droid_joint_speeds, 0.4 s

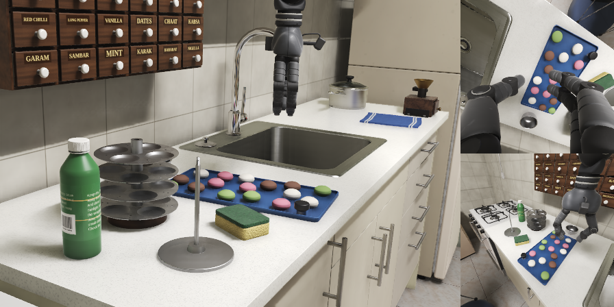R joints 9 127 -11 122 -69 29 30, 476 -627 1109, 0 0 -100, -1 100 0, 44, tips 0 -35 176, 15 31 178, -15 31 178. Torso joints 641. Camera 501 608 1307, 7 -96 -25, -100 -9 4

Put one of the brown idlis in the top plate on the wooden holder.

[-0.33, -0.20, 0.11, 0.13, 0.16, -0.32, 0.00, 0.69, 0.000, -0.007, 0.003, 0.000, 0.010, 0.003, 0.000, 0.010, 0.003, 0.000]
